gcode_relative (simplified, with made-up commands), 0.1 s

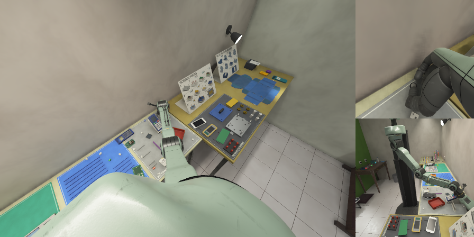R 533 643 6, -15 31 -94, 90 43 0, 10, tips 22 35 128, 24 77 131, 8 52 90, -13 48 80. Base. Head 40 52. Camera 88 49 805, 47 40 -78, 64 -76 0

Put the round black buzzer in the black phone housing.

G91 G1 X-0.2 Y0.0 Z-1.5 A0.0 B0.0 C0.0 S10.1
